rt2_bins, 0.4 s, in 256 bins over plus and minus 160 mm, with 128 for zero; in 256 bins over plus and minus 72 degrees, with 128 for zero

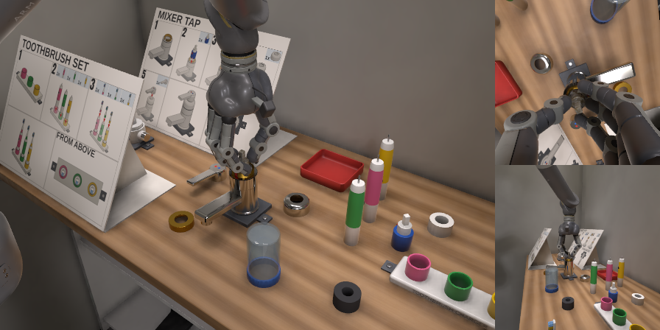R 573 -180 131, 0 0 -100, -75 66 0, 20, tips 0 -21 176, 30 9 178, 0 22 178, -30 6 178. Base. Camera -111 -482 616, 76 33 -56, 38 -93 -2

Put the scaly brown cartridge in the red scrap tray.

0 128 128 132 128 128 128 248 128 128 128 128 128 128 128 127 127 128 128 128 128 128 128
